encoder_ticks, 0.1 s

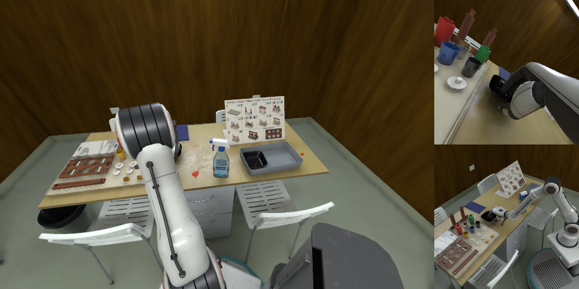R joints 42 29 120 -156 42 150, 511 -507 50, 19 -41 -89, 38 -81 45, 27, tips 21 42 177, 33 91 178, 9 91 178, -14 57 93, -30 55 85. Torso joints 426. Base. Head -68 39. Camera -27 75 754, 28 -72 -64, -93 -37 0
2531,2378,3415,275,2528,3753,27,21,42,177,33,91,178,9,91,178,-14,57,93,-30,55,85,426,0,0,2048,1270,2497

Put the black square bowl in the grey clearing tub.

2535,2401,3405,256,2540,3765,19,21,47,177,33,86,178,9,86,178,-14,57,94,-30,55,84,427,0,0,2048,1271,2497
